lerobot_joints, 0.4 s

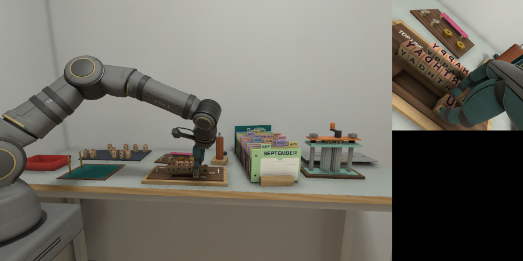R joints 37 45 -46 83 72 78 -97, 338 -393 48, 0 17 -99, 100 -1 0, 11, tips 13 23 105, 13 56 105, 6 36 62. Torso joints 441. Base. Camera -308 -474 292, 98 12 -18, 12 -99 -2
{"j1.pos": 36.8, "j2.pos": 45.2, "j3.pos": -46.5, "j4.pos": 83.0, "j5.pos": 72.2, "j6.pos": 77.9, "j7.pos": -96.9, "grip.pos": 14, "thumb_x.pos": 13.1, "thumb_y.pos": 22.6, "thumb_z.pos": 104.7, "index_x.pos": 13.1, "index_y.pos": 56.5, "index_z.pos": 104.9, "middle_x.pos": 5.6, "middle_y.pos": 36.1, "middle_z.pos": 61.7, "t1.pos": 440.9, "forward.pos": 0.0, "left.pos": 0.0, "turn_left.pos": 0.0}

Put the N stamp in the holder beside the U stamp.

{"j1.pos": 23.6, "j2.pos": 35.1, "j3.pos": -49.1, "j4.pos": 92.8, "j5.pos": 68.6, "j6.pos": 72.2, "j7.pos": -92.2, "grip.pos": 14, "thumb_x.pos": 13.0, "thumb_y.pos": 23.0, "thumb_z.pos": 104.7, "index_x.pos": 13.0, "index_y.pos": 56.6, "index_z.pos": 104.8, "middle_x.pos": 5.5, "middle_y.pos": 36.0, "middle_z.pos": 61.2, "t1.pos": 441.0, "forward.pos": -0.1, "left.pos": -0.1, "turn_left.pos": 0.0}
